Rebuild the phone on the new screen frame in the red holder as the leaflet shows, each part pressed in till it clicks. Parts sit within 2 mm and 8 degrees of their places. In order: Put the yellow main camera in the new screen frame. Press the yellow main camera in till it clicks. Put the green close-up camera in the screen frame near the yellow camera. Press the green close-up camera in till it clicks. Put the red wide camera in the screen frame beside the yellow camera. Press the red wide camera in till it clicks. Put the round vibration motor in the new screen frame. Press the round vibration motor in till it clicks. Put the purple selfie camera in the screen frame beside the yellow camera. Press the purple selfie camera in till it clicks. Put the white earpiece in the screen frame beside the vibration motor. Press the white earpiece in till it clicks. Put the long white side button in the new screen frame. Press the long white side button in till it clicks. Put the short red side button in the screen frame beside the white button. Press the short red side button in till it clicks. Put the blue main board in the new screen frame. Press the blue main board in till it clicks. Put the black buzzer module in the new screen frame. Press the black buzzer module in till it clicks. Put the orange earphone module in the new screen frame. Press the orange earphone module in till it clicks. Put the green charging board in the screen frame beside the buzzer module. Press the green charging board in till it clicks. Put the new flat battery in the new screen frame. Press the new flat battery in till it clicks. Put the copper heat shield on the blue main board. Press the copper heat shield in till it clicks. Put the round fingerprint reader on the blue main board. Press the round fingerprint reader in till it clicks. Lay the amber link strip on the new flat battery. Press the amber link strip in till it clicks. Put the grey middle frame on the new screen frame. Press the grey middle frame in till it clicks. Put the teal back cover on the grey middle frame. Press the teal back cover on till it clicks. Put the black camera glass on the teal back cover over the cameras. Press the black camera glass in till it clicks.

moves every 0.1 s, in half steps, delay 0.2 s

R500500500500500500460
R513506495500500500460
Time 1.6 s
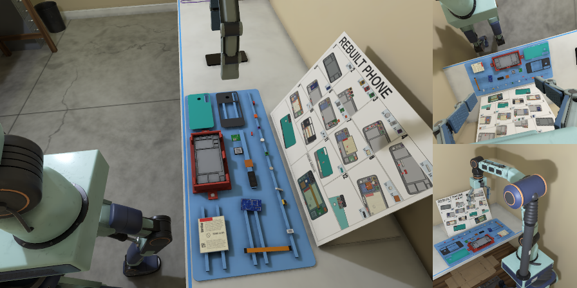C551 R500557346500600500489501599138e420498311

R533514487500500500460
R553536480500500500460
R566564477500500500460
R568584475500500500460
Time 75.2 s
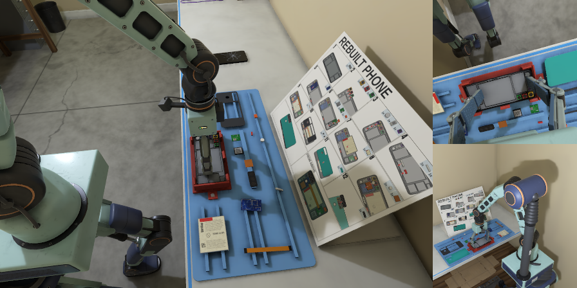C551 R487637354500600501488499599114e435503324

R501516496
R499506496
R499504496
R501506496498502502510
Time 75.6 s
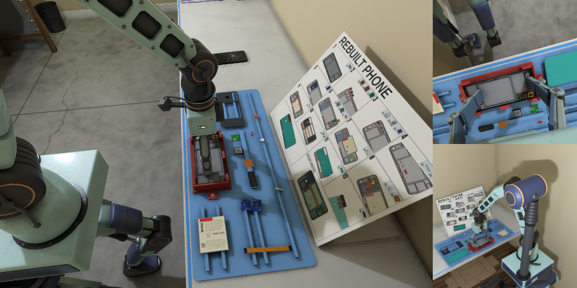C551 R487637354501600501488499599113e434503323

R500506498
R500502500498500500494
hold
hold
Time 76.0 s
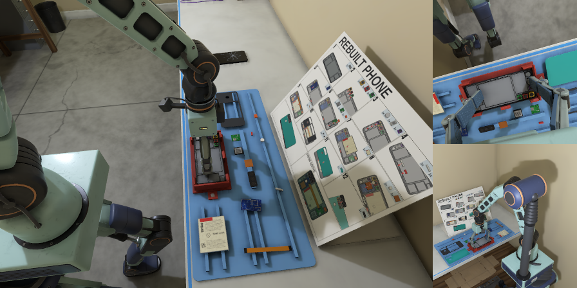C551 R487637353500600501489499599122e434503323

hold
hold
R506490493497500504460
R515474489497500505460
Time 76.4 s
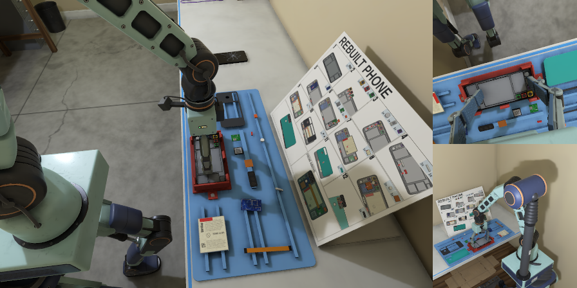C551 R487636354500600502488499599112e434503323

R541466480498502510460
R566468469497502514460
R586478459496502518460e562526515
R589486457496500518460
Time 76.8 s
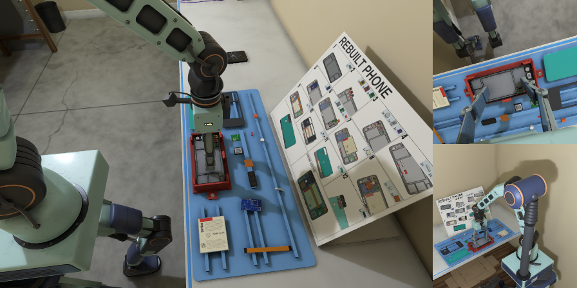C551 R491632351496600500489499599076e435503322

R589492455498500518466
R589496455498502518500
R589502455496502518500
R589506457497500516500
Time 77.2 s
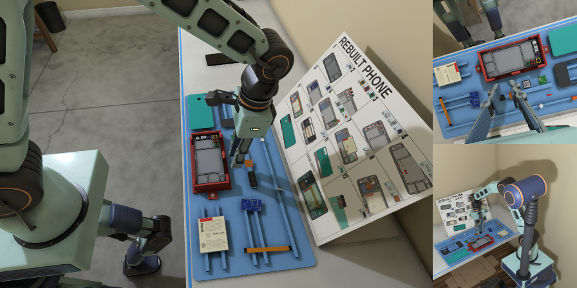C551 R512628341481598498490500599013e456513324

R587512457497500514500
R580516459497502514500
R561518470
R541518482500500502500
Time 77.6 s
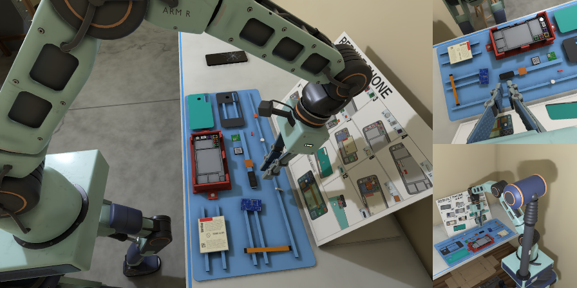C551 R528629332470595496490501600013e470525324

R518510493
hold
R502500500
R500498500500500498500
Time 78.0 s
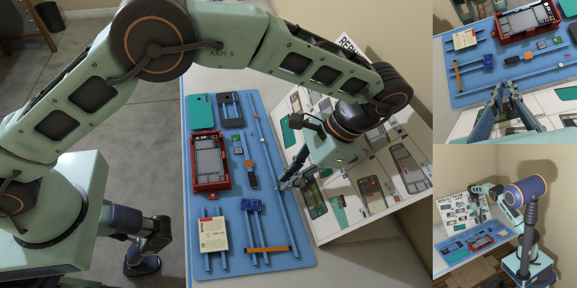C551 R537632328465594496491501600013e480536322

R500500500
hold
hold
R500506500
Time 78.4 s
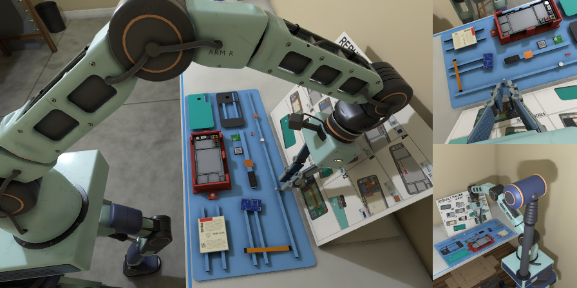C551 R538632327466594496491501600013e479535322

R500510500
R500512500
R500512500
R500512500
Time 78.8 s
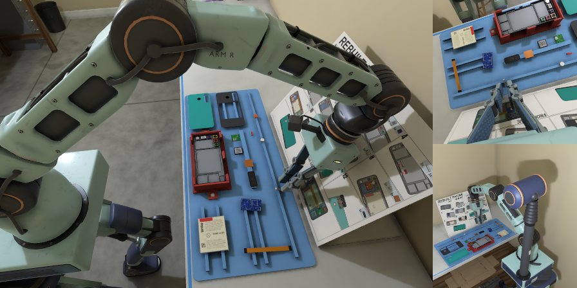C551 R538634327466594496491501600013e480536322

R500510500
R500510500
R500512500
R502512500
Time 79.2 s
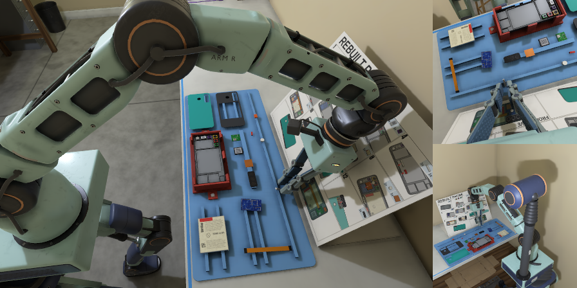C551 R537636327466594496491501600013e480537322

R502512500
R500510500
R500508500
hold
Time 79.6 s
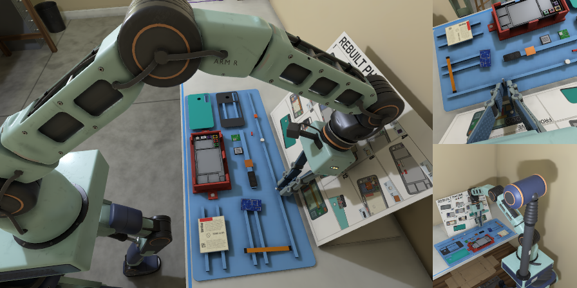C551 R538639327466594496491501600013e481538322

hold
R500504500500500500494
R500504500500500500494
R500502502500500500489
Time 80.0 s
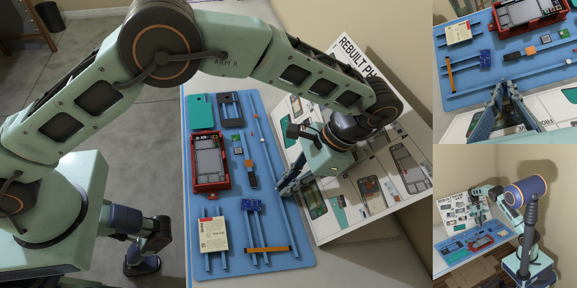C551 R538639327466594496491501600013e481538322

hold
hold
hold
hold
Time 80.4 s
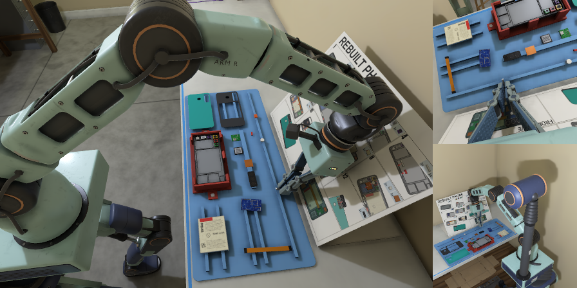C551 R538639328466594496491501600003e481538323

hold
R498484502498504498500
R491468504497514495500
R469460512492530488500
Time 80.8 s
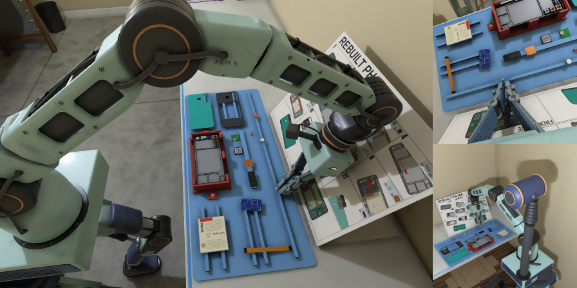C551 R537639328466594496491501600003e481538323

R449462520488546481500
R435468529486554479500
R428478530484556478500
R426486530484558478500
